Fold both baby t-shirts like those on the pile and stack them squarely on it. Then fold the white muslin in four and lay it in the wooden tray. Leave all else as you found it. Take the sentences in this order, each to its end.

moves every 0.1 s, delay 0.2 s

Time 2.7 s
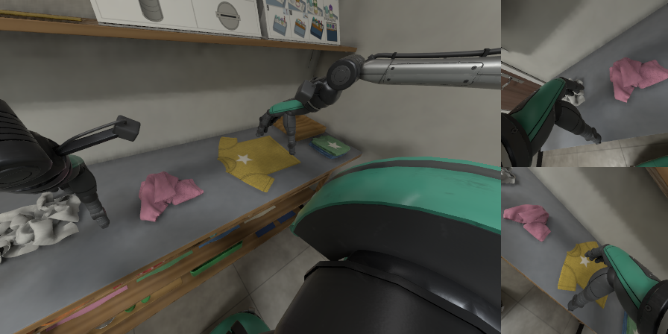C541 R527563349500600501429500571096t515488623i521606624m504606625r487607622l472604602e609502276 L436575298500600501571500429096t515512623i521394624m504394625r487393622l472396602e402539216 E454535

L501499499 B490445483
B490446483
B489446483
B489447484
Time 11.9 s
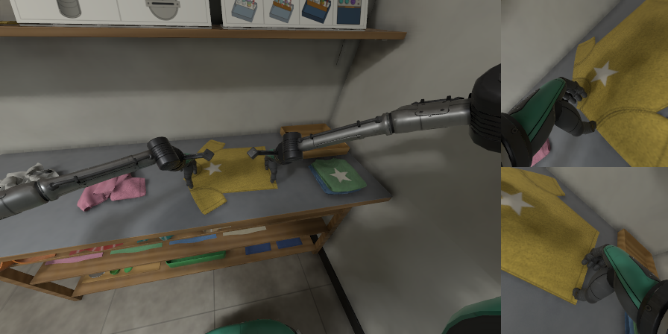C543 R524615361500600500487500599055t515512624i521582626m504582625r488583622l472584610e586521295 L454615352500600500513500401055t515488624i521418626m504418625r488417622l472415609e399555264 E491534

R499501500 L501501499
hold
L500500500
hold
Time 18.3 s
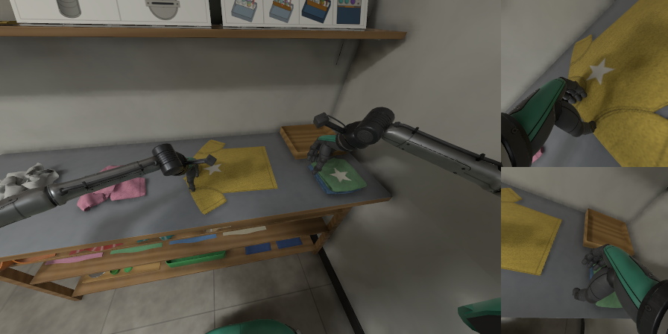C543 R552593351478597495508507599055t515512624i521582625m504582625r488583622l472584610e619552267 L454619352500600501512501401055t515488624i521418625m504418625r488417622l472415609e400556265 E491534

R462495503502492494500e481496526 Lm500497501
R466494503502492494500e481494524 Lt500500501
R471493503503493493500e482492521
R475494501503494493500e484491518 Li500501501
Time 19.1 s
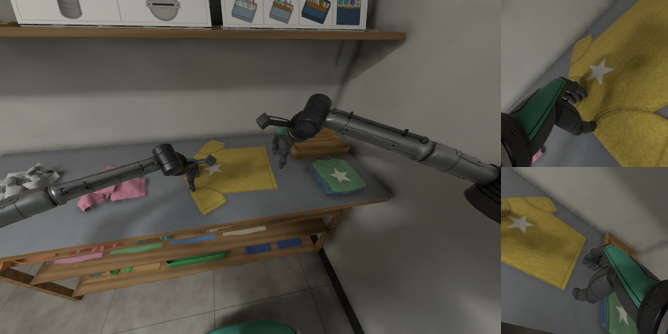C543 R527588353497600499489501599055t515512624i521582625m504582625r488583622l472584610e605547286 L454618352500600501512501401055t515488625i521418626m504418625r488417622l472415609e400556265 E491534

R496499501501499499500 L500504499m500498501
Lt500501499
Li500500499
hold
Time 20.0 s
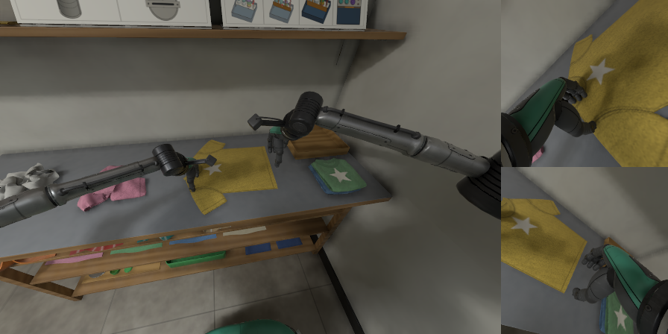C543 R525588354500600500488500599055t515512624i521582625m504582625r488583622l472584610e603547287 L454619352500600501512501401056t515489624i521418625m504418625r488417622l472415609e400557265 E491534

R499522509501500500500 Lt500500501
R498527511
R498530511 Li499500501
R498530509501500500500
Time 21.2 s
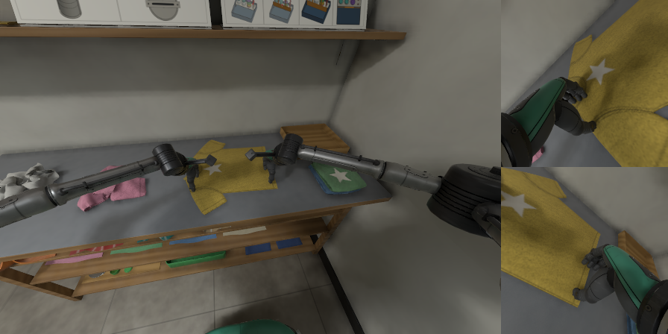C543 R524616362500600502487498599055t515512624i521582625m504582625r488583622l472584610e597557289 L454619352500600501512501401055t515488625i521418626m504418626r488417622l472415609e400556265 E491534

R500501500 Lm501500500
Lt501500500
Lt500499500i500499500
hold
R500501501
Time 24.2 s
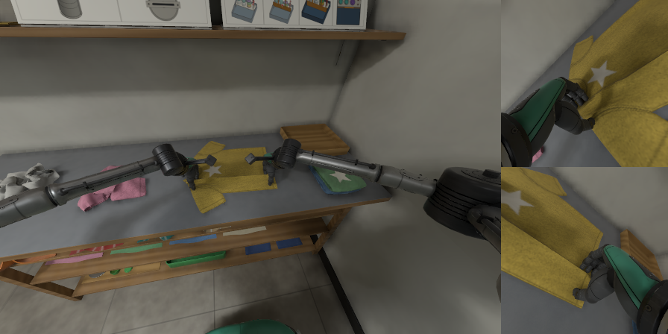C543 R523619362500600502487498599040t515512624i521566626m504568626r488566622l473575610e597558289 L454619353500600501512501401035t515480624i521428625m504432625r488434622l472430609e400557265 E491534

Ri500493499m500494499r500495500l500497500 L500505499t500495500i500506500m500505500r500505500l500505500
Ri500493500m500494500r500495500l500496500 Lt500495500i500502499m500505500r500505500l500506500
Ri500495500m500495500r500495500l500495500 Lt500495500m500505500r500505500l500506500
Ri500494500m500495500r500494500l500495500 Lt500495500i500501499m500505500r500505500l500506500
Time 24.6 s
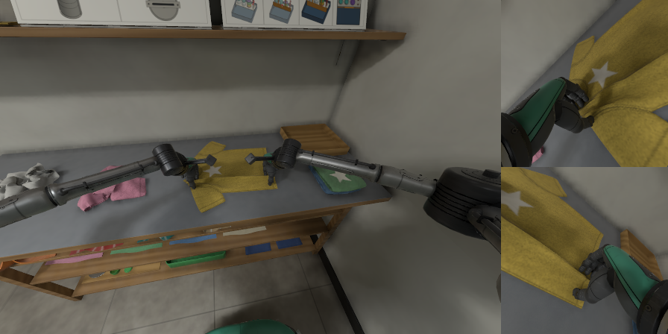C543 R523619362500600502487498599033t515512624i521559625m504561625r488560622l473571610e597558289 L454619353500600501512501401027t515476624i521430626m504437625r488440622l472436609e400557265 E491534

Ri500493499m500494500r500494500l500494499 Lt500494500m500505500r500505500l500506500
Ri500493499m500494500r500494500l500494499 Lt500494500i500499500m500505500r500505500l501506500
Rt500501500i500493499m500494500r500494500l500494500 L499504499t501493500m500506500r500506500l501506500
R500505500i500494499m500494500r500495500 Lt501497499r500506500l501506500
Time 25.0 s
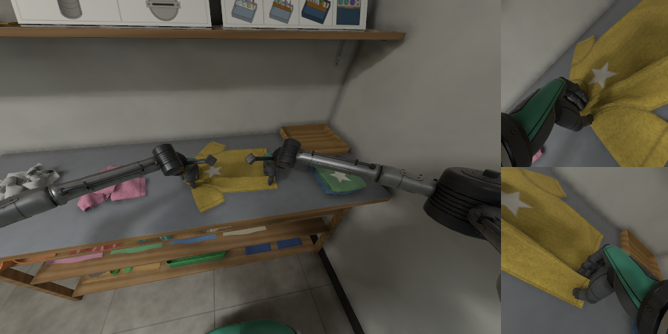C543 R523619362500600502487498599028t515512624i521554626m504555626r488553622l472565609e597558289 L455619353500600501512501401022t514473625i521431625m504441626r488446622l472444609e400557265 E491534

Rm500494500l500495500 Lm500506499l500505500
Rt501514499m500498499l500493500 Lm500506499
Rt502530495i499491496m501494497l500489500 Lt501490498i500502500m500502499r500491499l500493500
Rt504542489i498485492m501491495 Lt502476493i500509498m501505497l500490500
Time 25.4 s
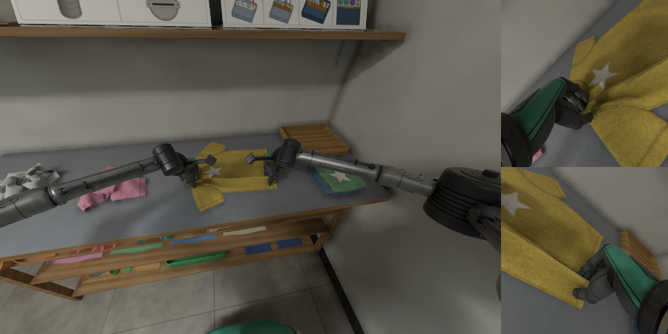C543 R523619362500600502487498599021t515511624i521546624m504549626r488548622l472559609e597558289 L454619352500600501512501401017t515470624i521431625m504446626r488452622l472450610e400557265 E491534

Rt504541486i498484491m501490495 Lt504466486i500515496m501508496
R501503500m501492496 L499504500t504469484i499516495m501509495r500497500l500496500
Rt503533486 Lt503473486m501511495r500501501l500500499
R501504501m501493497 L500505500i499511496
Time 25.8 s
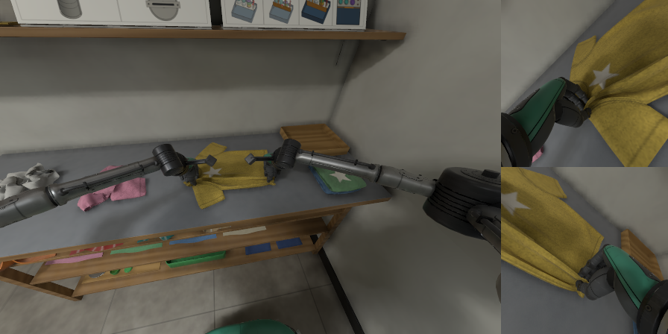C543 R523619362500600502487498599000t516529623i520543623m504544623r488547622l472549609e597558289 L454619352500600501512501401000t517457622i521438623m504446625r488443621l472442610e400557265 E491534

Rt503533486i498484491 Ll500501500
Lt502474486i500512496m500512495r500501500l500501500
hold
L500504500r500501500l500501500
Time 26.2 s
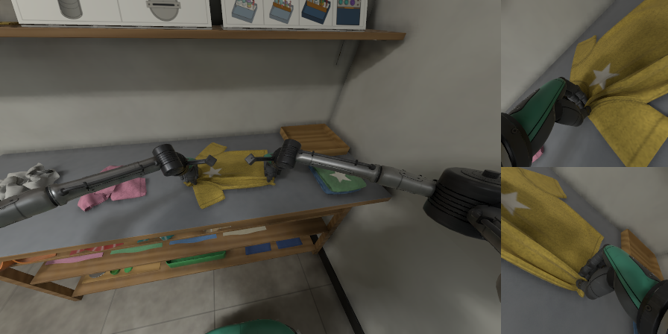C543 R523620362500600502487498599000t516530623i521544623m505544624r488547622l472549609e597559289 L454619353500600501512501401000t518456622i520438623m505446625r488445622l472442609e400557265 E491534

R500505501t503534486 Lt501474486i500513496m499513495l500501500
hold
R501504501 L500505500r500501500l500501500
Lt501474485i500514495m502512494r500502500l500502500
Lt501473485
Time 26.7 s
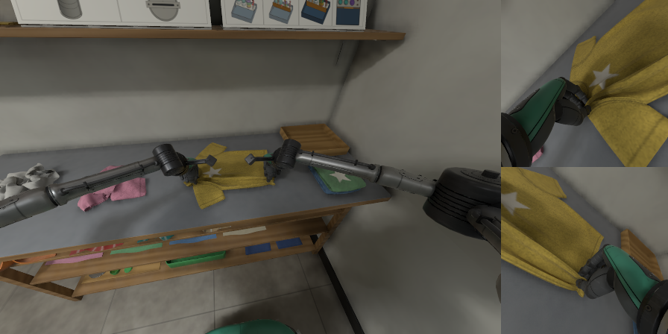C543 R523619362500600502487498599000t516531623i521545624m505545624r488547622l472549609e597559289 L454619353500600501512501401000t518455622i520438624m502448625r488446622l472444609e400557265 E491534

hold
R500504501 Lt501473485m500512494
hold
hold
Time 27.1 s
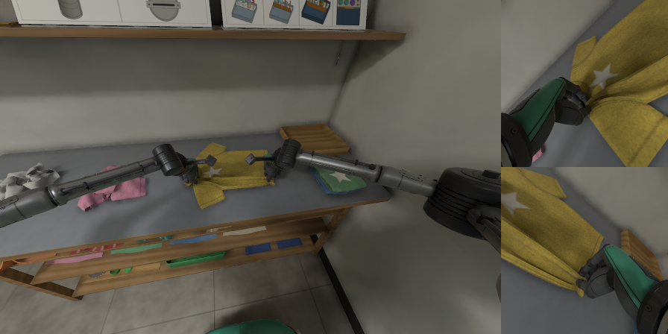C543 R523619362500600502487498599000t516531623i521545624m505545624r488547622l472549609e597559289 L454619353500600501512501401000t519455622i521438624m504448625r488448622l472446609e400557265 E491534

L499504500i500515494m503511495
hold
L499505500
Lt501473485
Lm503511495
hold
Ll500501500
Li499516495r500501500
L499504500
Lt501472485
Li499516494m503511495
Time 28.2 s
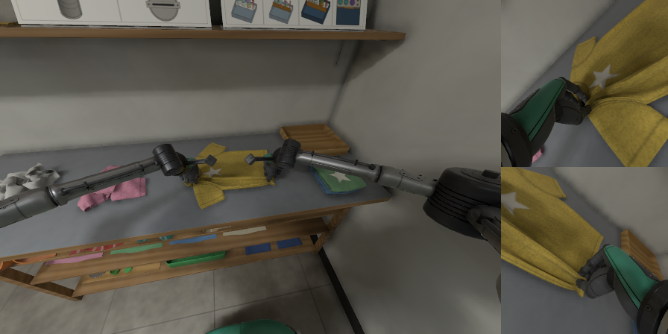C543 R523619362500600502487498599000t516531623i521545624m505545624r488547622l472549609e597559289 L454619353500600501512501401000t519455622i521438625m502450625r487449622l472447609e400557265 E491534

Lt501471484l500501500
Li500517493m503512494
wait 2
L500505500
hold
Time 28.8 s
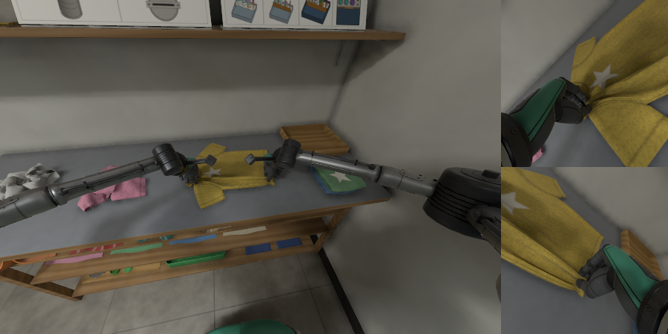C543 R523619362500600502487498599000t516531623i521545624m505545624r488547622l472549609e597559289 L454619353500600501512501401000t523454622i522438625m508450626r488449622l472447609e400557265 E491534

hold
R500500501 L501502499
R501496501 L501498499
R501491501t503533485m500492495 L500493499500499500500
R500485500501500500500 L500486499501499500500
R500480499 L500480498
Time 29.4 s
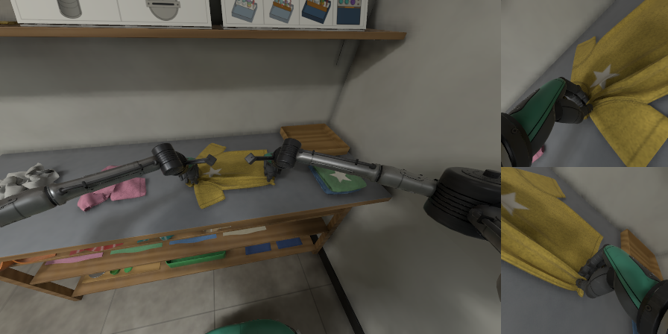C543 R524618361500600502487498599000t516531624i521545624m505545625r488547622l472549609e597558288 L454618352500600500512500401000t523454622i522438625m508451626r488449622l472448609e399556264 E491534

R500477499501500500500 L500477498501499500500
R500476499501499500500 L500477498
R501477499 L500477498501499500500
R501476500501500500500 L501477498
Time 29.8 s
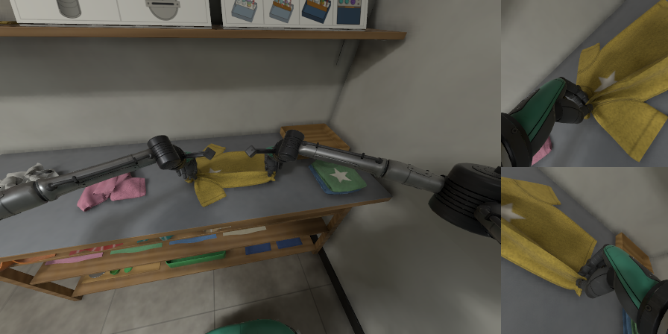C543 R524610361500600503487497599000t516531623i521545624m505545624r488547622l472549609e599555288 L454610351500600502514502401000t523454622i522438625m508452626r488449622l472448609e398553264 E491534

R500477499501500500500 L500477498501500500500e497489500
R500480499 L500480499501500500500
R500483500e502491501 L500484499501499500500
R500488500 L500488499
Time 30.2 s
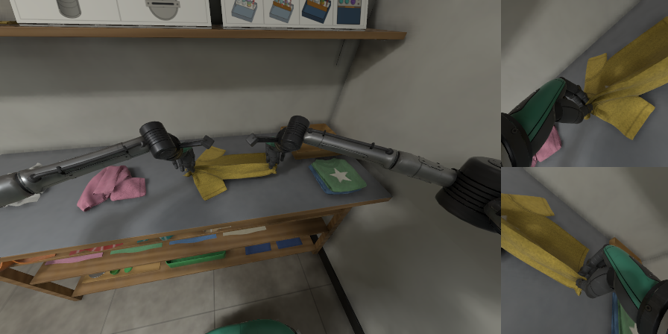C543 R524600361500600505487495599000t516531623i521545624m505545624r488547622l472549609e600552288 L454600351500600504514504401000t523454622i522438625m508452625r488449622l472448609e396549264 E491534

R500491500 L500491499
L500495499
R500498500501499500500
L500500500
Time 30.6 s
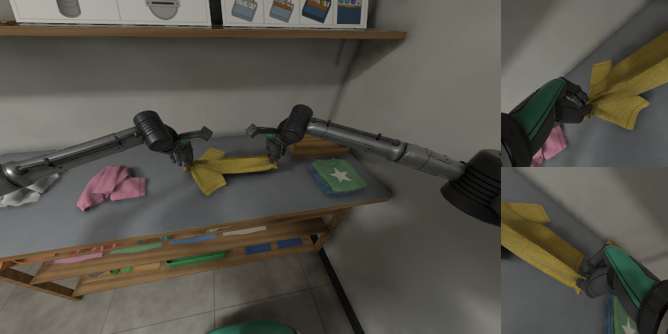C543 R524595361500600504487496599000t516531623i521545624m505545624r488547622l472549609e600550289 L454595350500600504515504401000t523454622i522438625m508452625r488449622l472448609e396548263 E491534

hold
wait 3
L501501500
hold
hold
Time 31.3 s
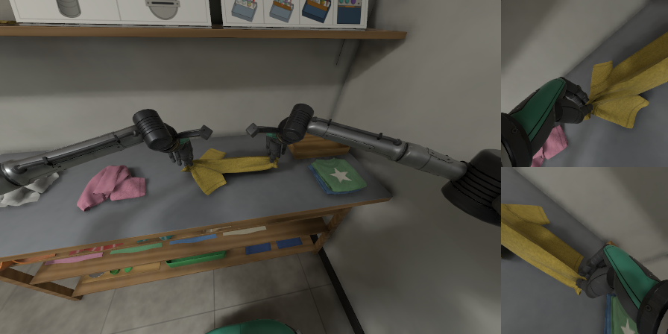C543 R524595361500600505486495599000t516531623i521545624m505545624r488547622l472549609e600550289 L455595350500600504515504401000t523454622i522438625m508452625r488449622l472448609e396548264 E491534

L500500499501500500500
hold
hold
hold
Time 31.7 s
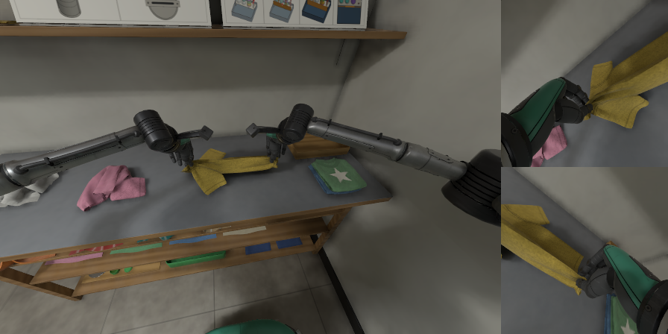C543 R524595361500600505486495599000t516531623i521545624m505545624r488547622l472549609e600550288 L455595350500600505515505401000t523454622i522438625m508452625r488449622l472448609e396548263 E491534

hold
R501496499 L500496499
R501492498501500501500 L500491498501500500500
R500487497503500501500 L500486497503499501500
R500483497503499500500 L501482496503499501500
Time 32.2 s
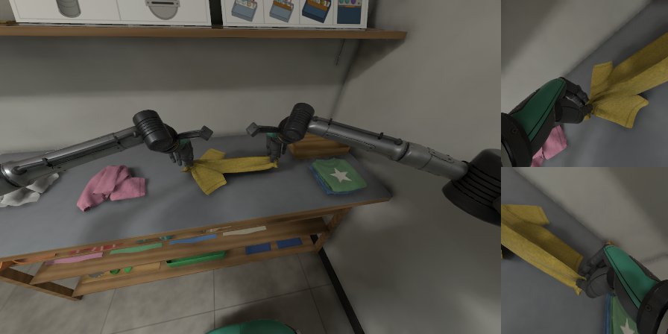C543 R524593361499600506486494599000t516531623i521545624m505545624r488547622l472549609e601549288 L455594350500600505515505401000t523454622i522438625m508452625r488449622l472448609e396548263 E491534

R501479496503498500500 L501478495504499501500
R501476495504498501500 L501475495504499500500
R502475495504499501500 L500474494504499501500e496489497
R502475495504499501500 L501474494504499501500e497488498
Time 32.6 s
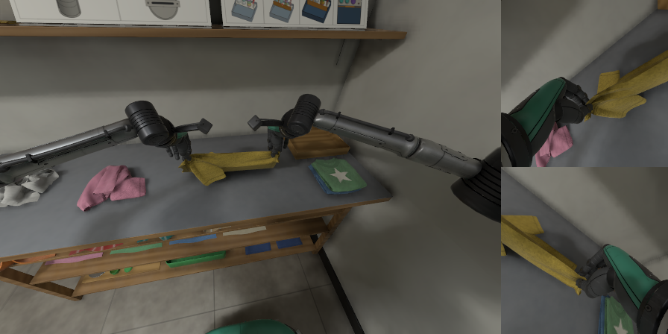C543 R524583359498599512484488598000t516531623i521545624m505545624r488547622l472549609e603547287 L455583348498599512517512402000t523453622i522438625m508452625r488449622l472448609e394545262 E491534

R501475495503499501500 L501475494504499501500
R501476495503500501500 L501476494503500500500
R501476495503500500500 L501475494503500500500
R501476495503500500500 L501476494503500501500
